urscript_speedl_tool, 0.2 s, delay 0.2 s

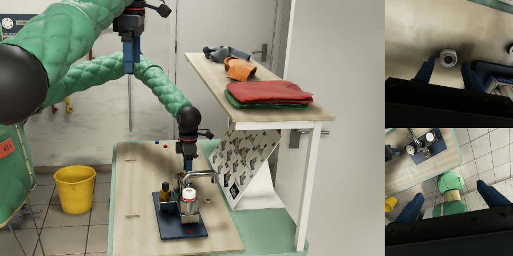R -145 217 1056, 0 100 0, -3 0 -100, 110. L 4 691 1416, 0 100 0, 15 0 -99, 54. Camera 1593, 1 35 94, 100 -3 0

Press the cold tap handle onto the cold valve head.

speedl(in_tool([0.000, 0.000, 0.000, 0.00, 0.00, 0.00]), a=5) # right
rq_move(0) # right
speedl(in_tool([-0.004, -0.002, 0.079, 0.00, 0.00, 0.00]), a=5) # left
rq_move(129) # left
